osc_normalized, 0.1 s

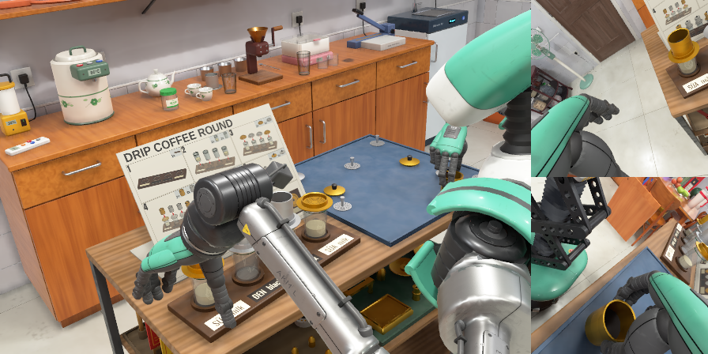R 306 -423 57, 0 -1 -100, -2 100 -1, 46, tips 15 16 124, 24 78 125, 6 77 125, -10 40 60, -21 40 54. L 349 447 243, 0 0 -100, -100 1 0, 96, tips 15 12 123, 21 -106 124, 4 -106 125, -13 -107 122, -28 -104 102. Base. Camera -84 818 685, 56 -70 -43, -80 -60 -7

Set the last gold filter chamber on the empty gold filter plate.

[-0.001, 0.003, 0.052, 0.000, 0.000, 0.000, 0.35, 0.000, 0.000, 0.000, 0.000, 0.000, 0.000, 0.000, 0.000, 0.000, 0.000, 0.000, 0.000, 0.000, 0.000, 0.000, 0.000, 0.000, 0.000, 0.000, 0.000, 0.000, -1.00, 0.000, 0.000, 0.000, 0.000, 0.000, 0.000, 0.000, 0.000, 0.000, 0.000, 0.000, 0.000, 0.000, 0.000, 0.000, 0.000, 0.000, 0.000]
